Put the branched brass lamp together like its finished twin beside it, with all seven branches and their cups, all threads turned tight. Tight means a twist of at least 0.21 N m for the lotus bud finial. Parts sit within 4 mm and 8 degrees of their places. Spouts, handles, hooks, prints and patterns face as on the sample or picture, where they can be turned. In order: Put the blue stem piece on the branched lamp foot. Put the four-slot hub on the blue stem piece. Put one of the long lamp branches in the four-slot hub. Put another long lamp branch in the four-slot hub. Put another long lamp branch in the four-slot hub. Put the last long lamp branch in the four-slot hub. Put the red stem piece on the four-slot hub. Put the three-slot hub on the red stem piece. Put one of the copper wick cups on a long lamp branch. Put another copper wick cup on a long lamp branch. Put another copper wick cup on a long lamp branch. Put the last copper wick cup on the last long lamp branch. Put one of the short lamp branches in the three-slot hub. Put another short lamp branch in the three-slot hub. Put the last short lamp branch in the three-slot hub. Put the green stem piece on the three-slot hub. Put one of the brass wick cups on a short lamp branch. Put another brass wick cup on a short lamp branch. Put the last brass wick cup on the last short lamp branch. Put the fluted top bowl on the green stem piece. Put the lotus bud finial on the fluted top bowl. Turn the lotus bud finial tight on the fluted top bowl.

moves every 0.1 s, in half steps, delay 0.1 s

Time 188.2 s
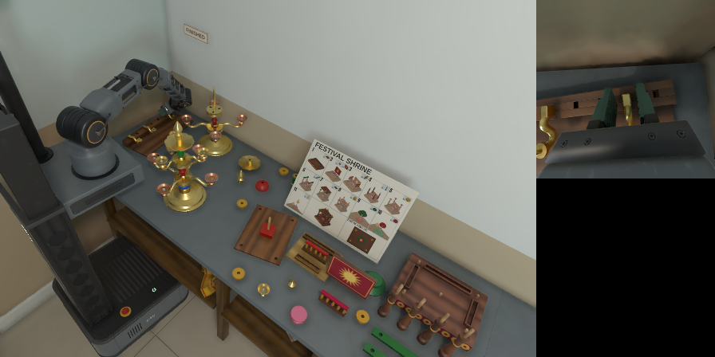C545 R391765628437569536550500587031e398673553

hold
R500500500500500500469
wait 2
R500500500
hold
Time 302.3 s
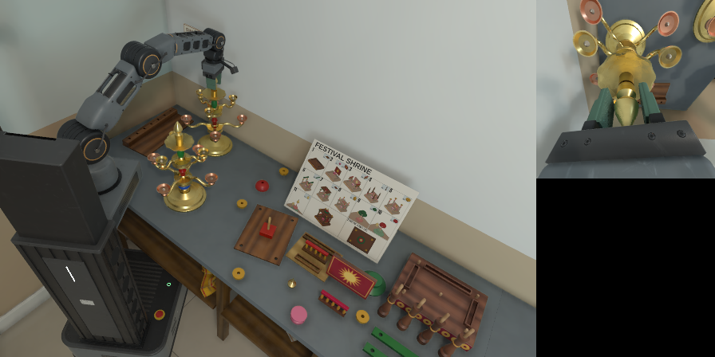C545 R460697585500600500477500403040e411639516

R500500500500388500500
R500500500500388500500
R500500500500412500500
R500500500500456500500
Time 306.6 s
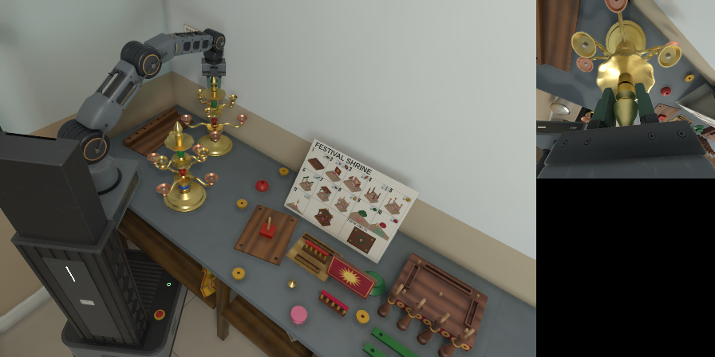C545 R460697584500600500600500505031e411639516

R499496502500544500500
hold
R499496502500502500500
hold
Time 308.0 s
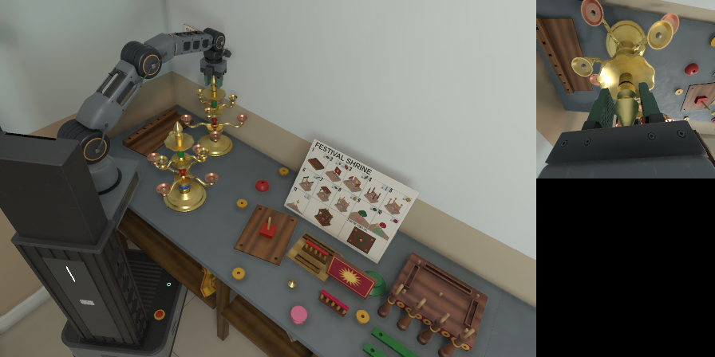C545 R460697585500600500596500471040e411639516

R500500500500388500500
R500500500500388500500
R500500500500388500500
R500498500500388500500
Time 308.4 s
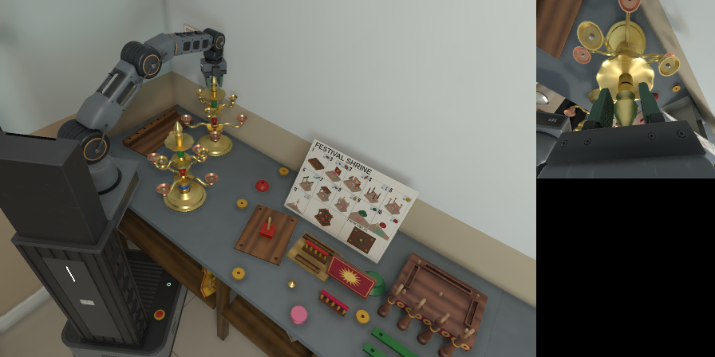C545 R460697585500600500589500546040e411640516

R500498500500388500500
R500500500500388500500
R500500500499388502500
R500500500499388502500
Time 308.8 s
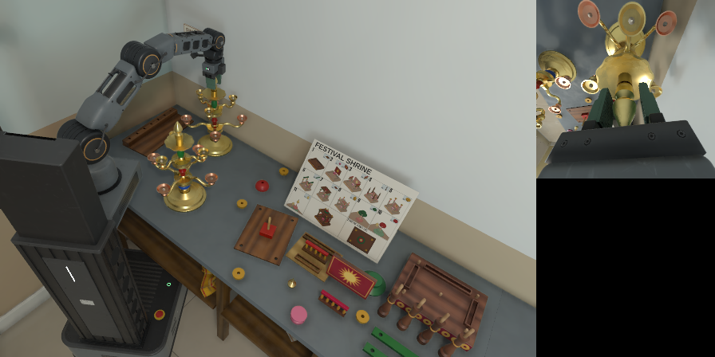C545 R460697585501600500527499596040e411639516

R500500500502388501500
R499500497502388501500
R499500497500388500500
R500500500500388500500
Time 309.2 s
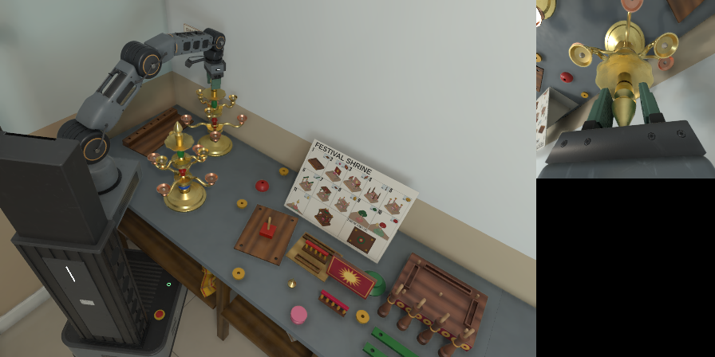C545 R460697585500600501448499585040e411639516

R499500502500388500500
R500500500500388500500
R500500500500388500500
R500500500500388500500
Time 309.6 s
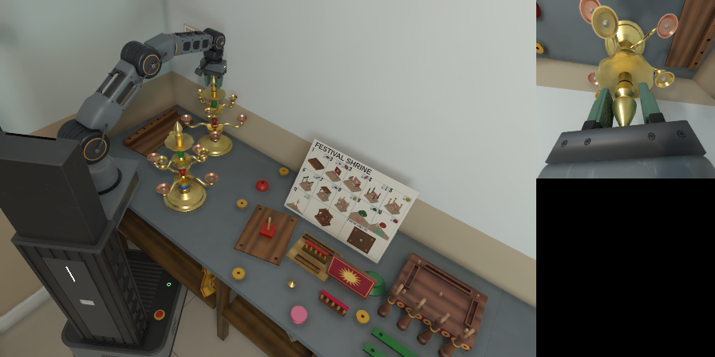C545 R460697585500600500402500521040e411639516

R500500500500386500500
R500500500500388500500
R500500500500388500500
R500500500502388501500
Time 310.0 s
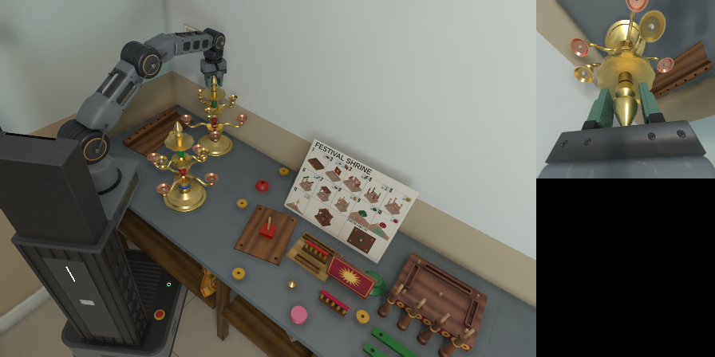C545 R460697585500600500418500442040e411640516

R500500500502388501500
R500498500500388500500
R500498500500388500500
R500500500500388500500
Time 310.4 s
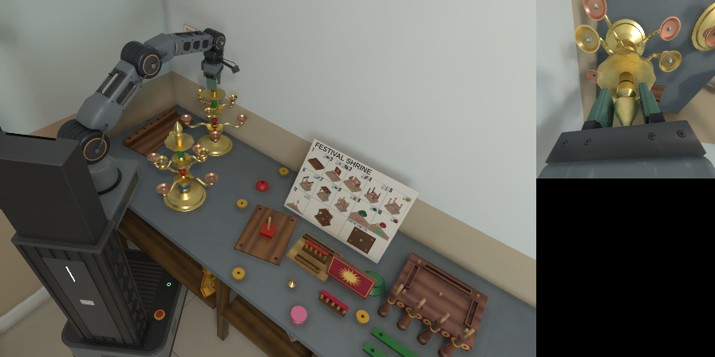C545 R460697585500600500486500401040e411639516

R500500500500388500500
R500500500500412500500
R500500500500456500500
hold
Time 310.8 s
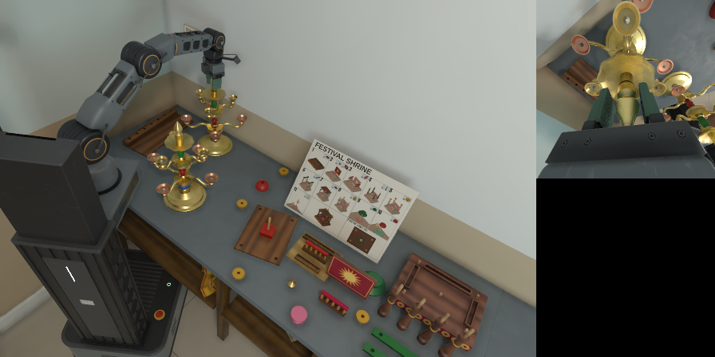C545 R460697585500600500558500419040e411640516

hold
R500500500502500501493
hold
R500500500500500500500
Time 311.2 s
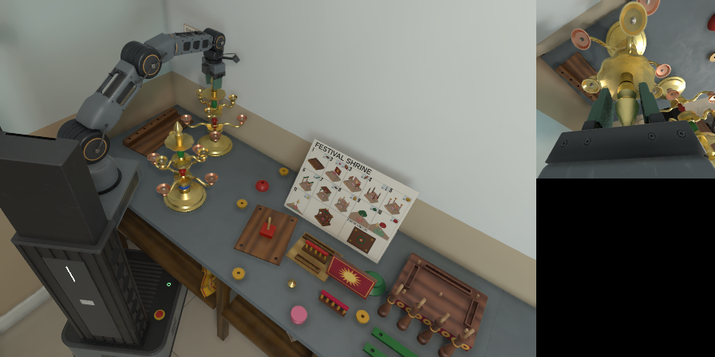C545 R460697585500600500563500422040e411639516

hold
R499500502500500500493
hold
hold
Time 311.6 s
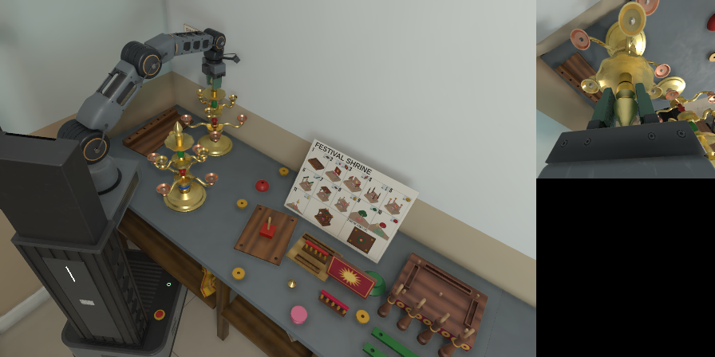C545 R460697584500600500563500422031e411639516

hold
R499500502500524500493
R499500502500568500504
R499500502500600500500
R499500502500612500500
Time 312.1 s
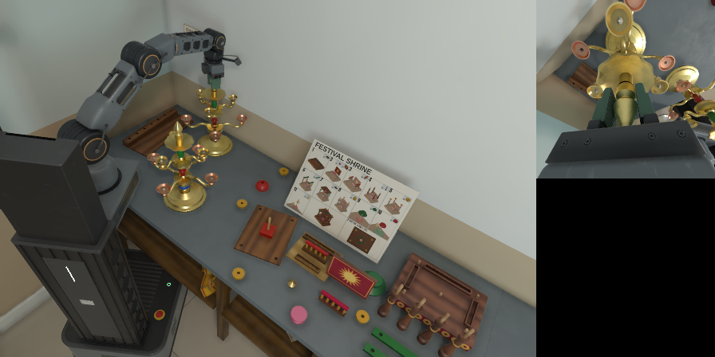C545 R460697584500600500536500407031e411639516

R499500502500614500500
R498500503500614500500
R498500503498614499500
R498500503498614499500
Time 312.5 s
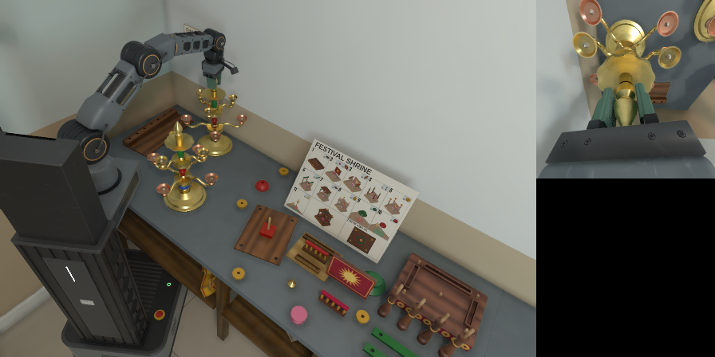C545 R460697584500600501456501410031e411639516

R498498503500614500500
R498498503500614500500
R498498503500614500500
R498498503500614500500
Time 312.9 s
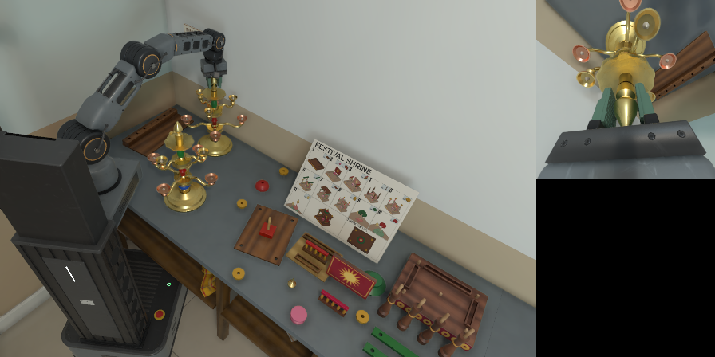C545 R460697584500600500404500471031e411639516

R498498503500614500500
R498498503500614500500
R500498504500614500500
R500498504500612500500
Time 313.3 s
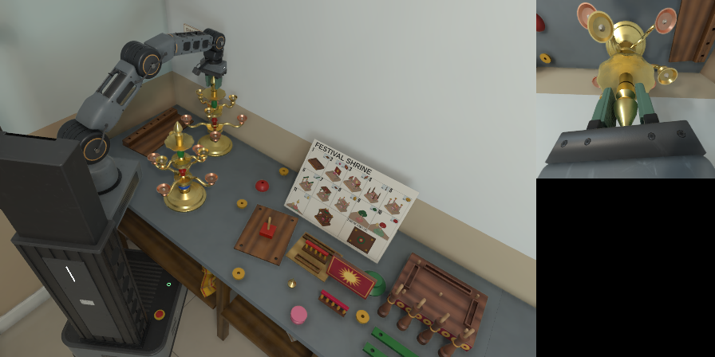C545 R460697584500600500414500550031e411639516

R500498504500614500500
R500498504501614498500
R500498504501614498500
R501498503500612500500
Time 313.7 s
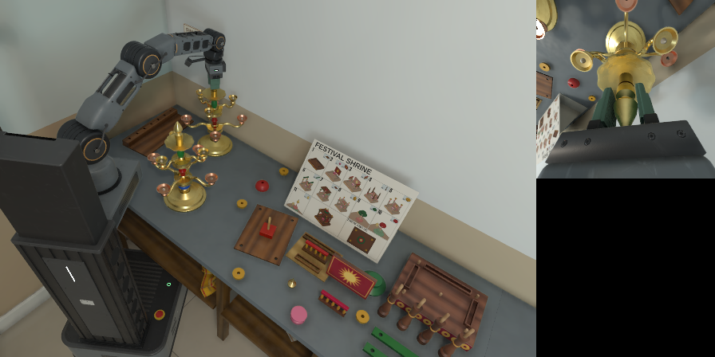C545 R460697584500600500478500597031e411639516

R501498503500614500500
R501498503500614500500
R501498503498614499500
R499498502498614499500
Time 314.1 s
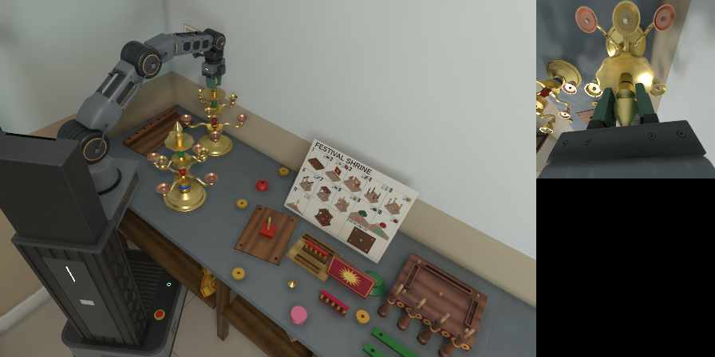C545 R460697584500600501556500583031e411639516

R499498502500614500500
R499498502500614500500
R499498502500614500500
R499498502500612500500
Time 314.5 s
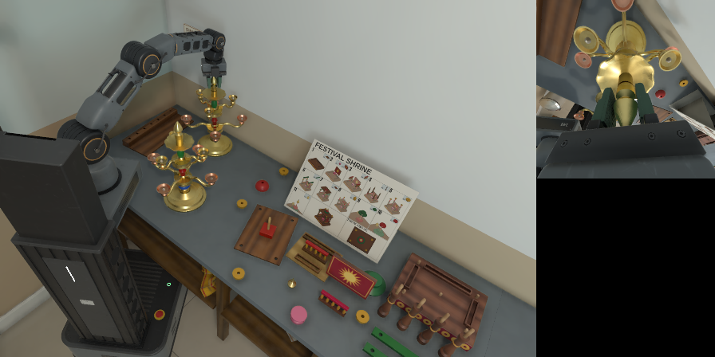C545 R460697584500600500599500515031e411639516

R499498502500588500500
R499498502500544500500
hold
hold
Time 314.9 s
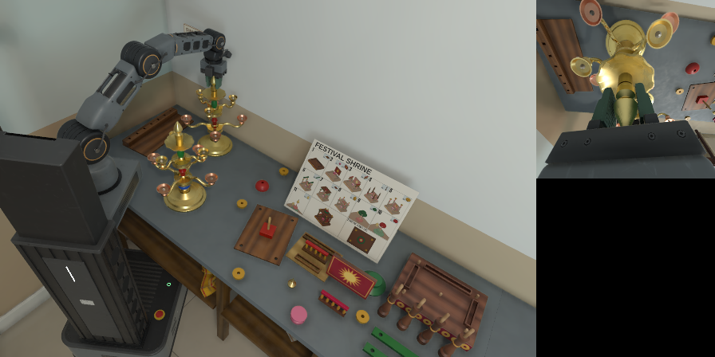C545 R460697584500600500594500465031e411639516

R499498502500500500510
R499498502500500500509
hold
hold
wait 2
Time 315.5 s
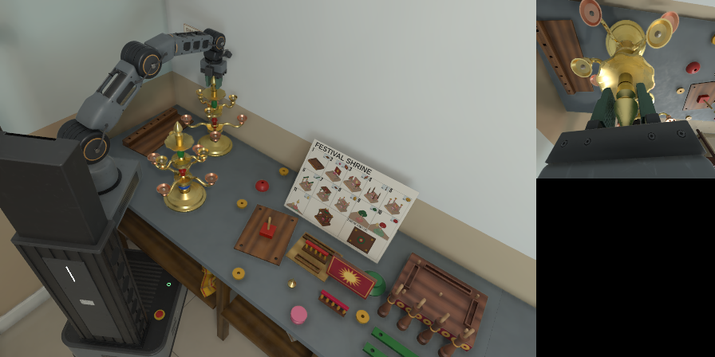C545 R460697584500600500594500465033e411639516

R500500500500492500500
R500500500500454500500
R500500500500412500500
R500500500500392500500
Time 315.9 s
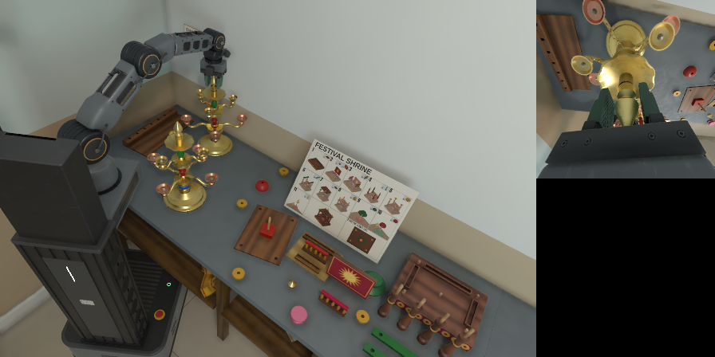C545 R460697585500600500598500478040e411639516

R500500500500390500500
R500500500500388500500
R500500500500388500500
R500500500500388500500
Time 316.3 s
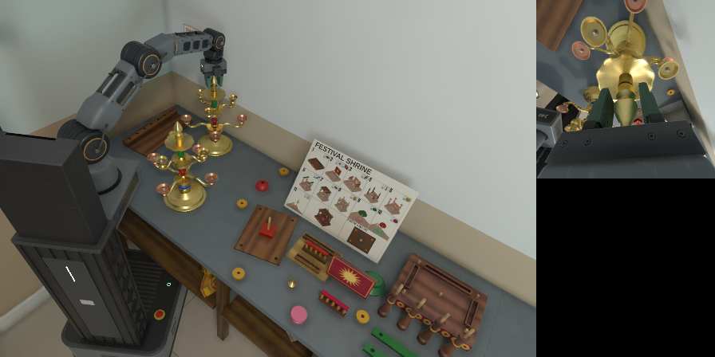C545 R460697585500600500584500555040e411639516

R500498500500388500500
R500498500500388500500
R500500500500388500500
R500500500500388500500
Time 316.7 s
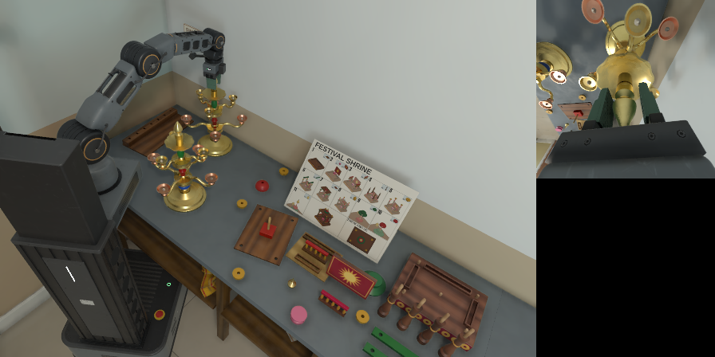C545 R460697585501600500517500598040e411639516

R500500500499388502500
R500500500499386502500
R500500500500388500500
R500500500502388501500
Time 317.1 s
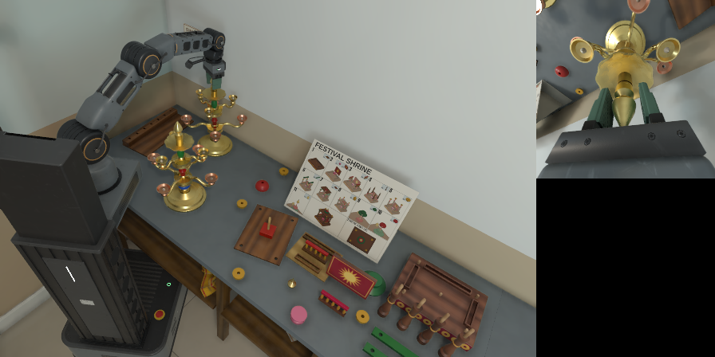C545 R460697585500600500439500579040e411640516

R500500500500388500500
R501500498500388500500
R500500500500388500500
R500500500500388500500
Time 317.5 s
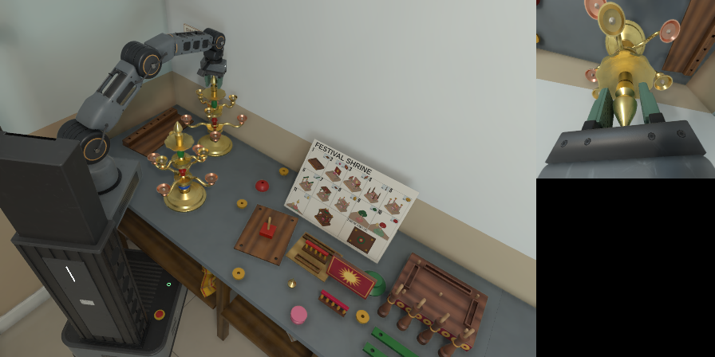C545 R460697585500600500400500510040e411639516

R500500500500388500500
R500500500500388500500
R500498500500388500500
R500500500500388500500
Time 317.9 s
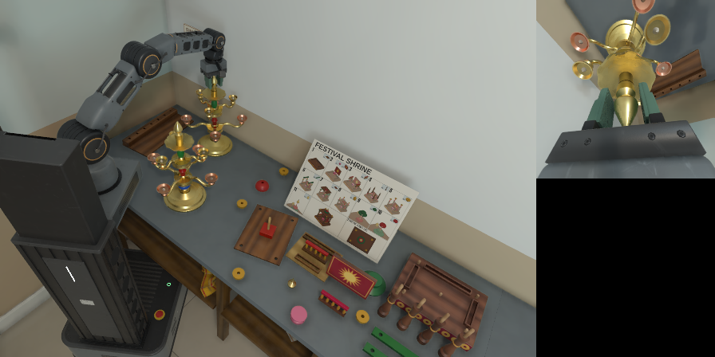C545 R460697585500600500419500442040e411639516

R500500500500388500500
R500500500500388500500
R500500500502388501500
R500500500502388501500
